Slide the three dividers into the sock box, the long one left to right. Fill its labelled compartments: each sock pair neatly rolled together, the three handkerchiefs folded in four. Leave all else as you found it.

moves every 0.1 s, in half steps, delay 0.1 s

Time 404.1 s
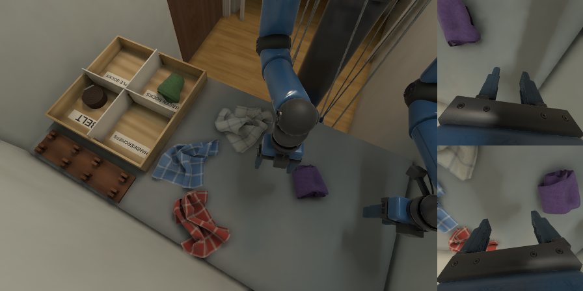C568 R535651296497599486599501487082e535618379 L597652263490599504595510470041e627616333

R554516487507486500503
R553518489507488500500
R552520491505488499503
R551520492505488499500
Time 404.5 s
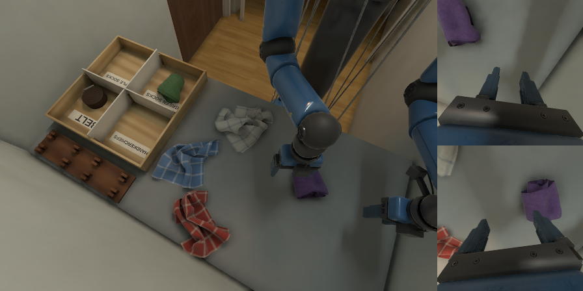C568 R547655293499600491600501498088e537617374 L597652263490599504595510470041e627616333

R550520494507488500503
R549524496507488500500
R547524495507488500500
R545524498507490500500
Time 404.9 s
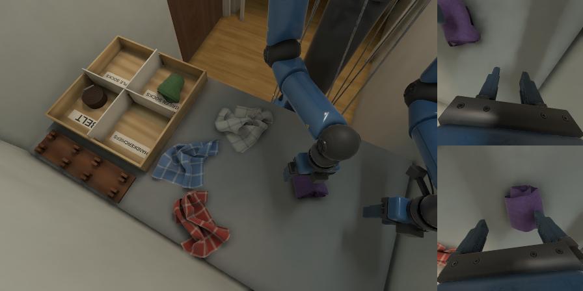C568 R558660292499600496600501507091e540616370 L597652263490599504595510470041e627616333

R540522498505490499500
R525514501
R509504501502498501500
hold
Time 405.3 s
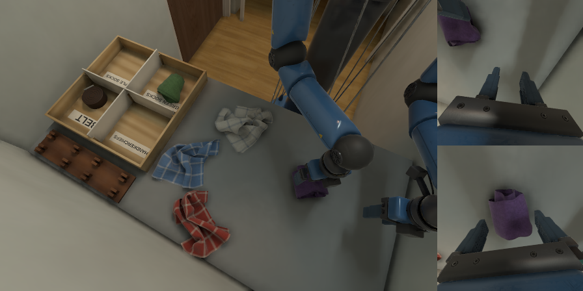C568 R565664291499600500599501513091e542615367 L597652263490599504595510470041e627616333

hold
R497516501
R500532500499500497500
R500538500
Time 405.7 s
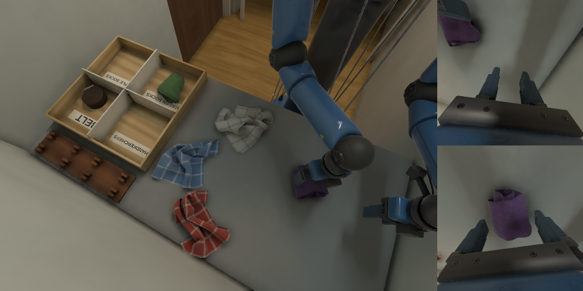C568 R565667291499600500599501513091e542615367 L597652263490599504595510470041e627616333

R500534500500502500500
R500530500500502500500
R500526500
R500518500
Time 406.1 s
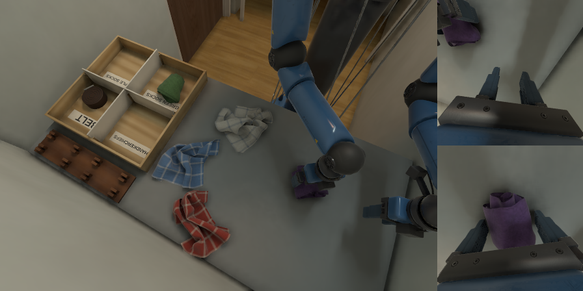C568 R565674291500600500599500512091e542615368 L597652263490599504595510470041e627616333

R500510500498502499500
R500506500
hold
hold
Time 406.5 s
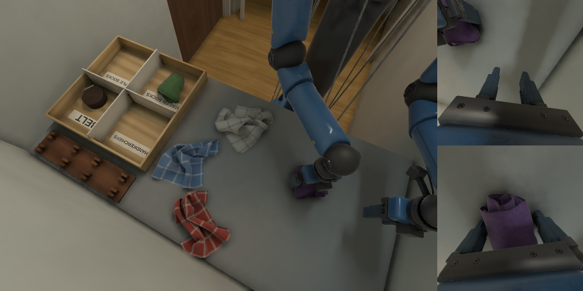C568 R565677291500600500599500511091e542615368 L597652263490599504595510470041e627616333

R500498500500500500492
hold
R500500500
hold
hold
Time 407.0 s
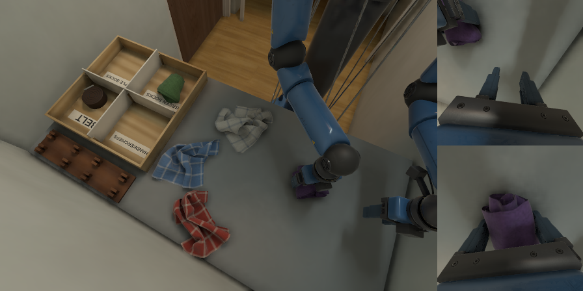C568 R565677291500600500599500511083e542615368 L597652263490599504595510470041e627616333

R500500500500500500490
hold
R500500500500500500497
hold
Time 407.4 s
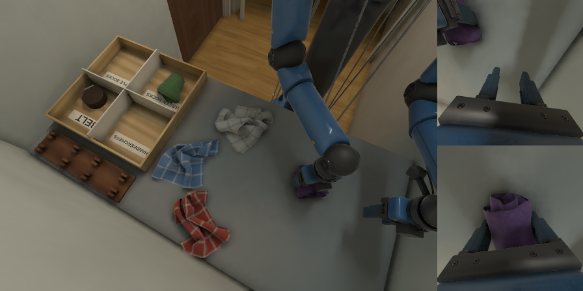C568 R565677291500600500599500511070e542615368 L597652263490599504595510470041e627616333

R502500501500500500490
hold
hold
hold
R500500500500500500490
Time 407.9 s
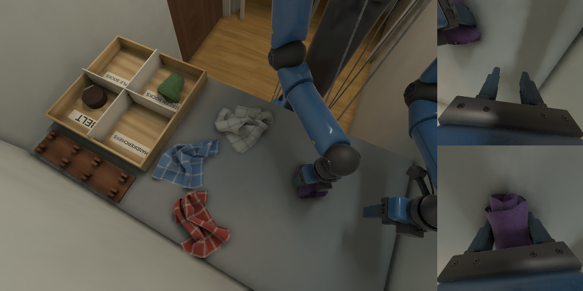C568 R565677291500600500599500511061e542615368 L597652263490599504595510470041e627616333

hold
hold
hold
R500500500500500500490
hold
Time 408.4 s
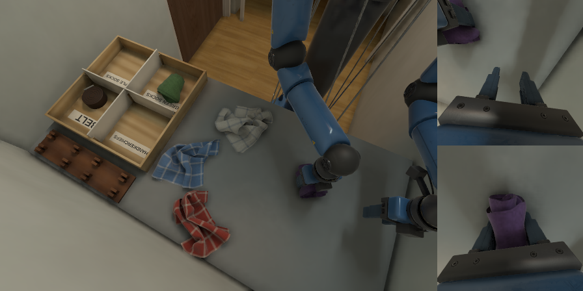C568 R565677291500600500599500511045e542615368 L597652263490599504595510470041e627616333

R500500500500500500497
hold
R500500500500500500490
hold
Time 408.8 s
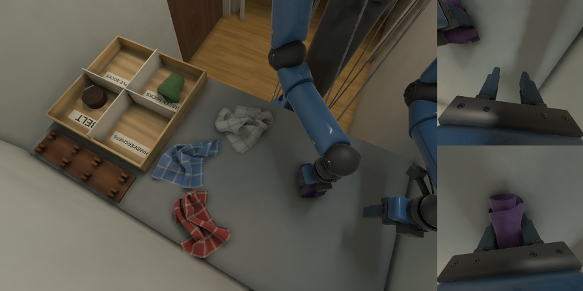C568 R565677291500600500599500511033e542615368 L597652263490599504595510470041e627616333

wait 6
R500498500500500500496
hold
hold
hold
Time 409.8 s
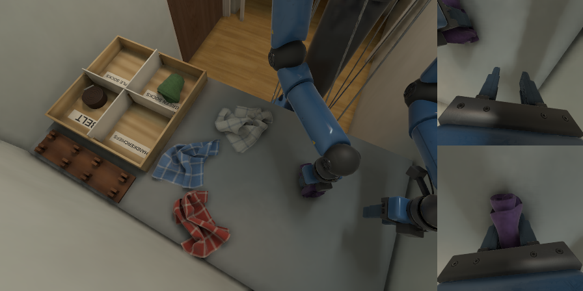C568 R565676291500600500599500511029e542615368 L597652263490599504595510470041e627616333

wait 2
R500498500
R500496500500500500497
R499490502
R496480502
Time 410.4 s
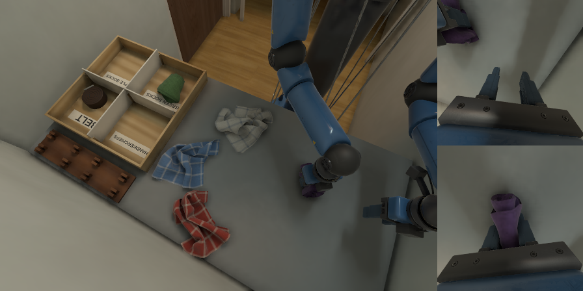C568 R565675291500600500599500511028e542615368 L597652263490599504595510470041e627616333

R492468502
R490454501
R487448502
R485452503
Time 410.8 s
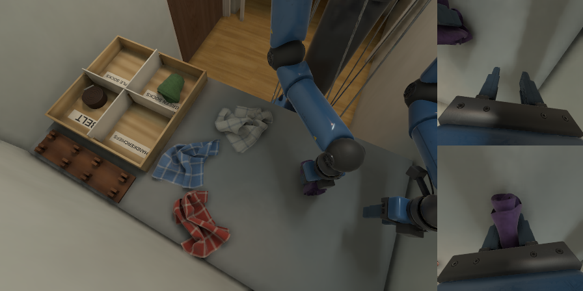C568 R563666291501600499599500511028e541615368 L597652263490599504595510470041e627616333

R479458504500502500500
R471466506497506501500
R461470507496508500500
R450472510493510500500
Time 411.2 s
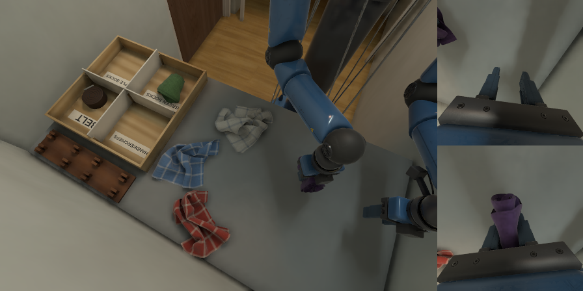C568 R557658293501600497600500508028e539616371 L597652263490599504595510470041e627616333

R439472513493510500500
R429474514495508501500
R421476517495508501500
R415478520495510501500
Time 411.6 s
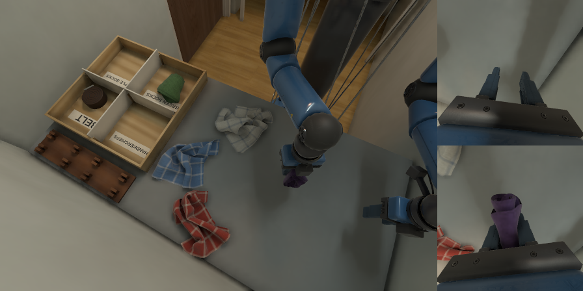C568 R541652296500600492600500501028e536617377 L597652263490599504595510470041e627616333

R413478523495510501500
R410478524493508500500
R411482527493508500500
R412484528495510501500
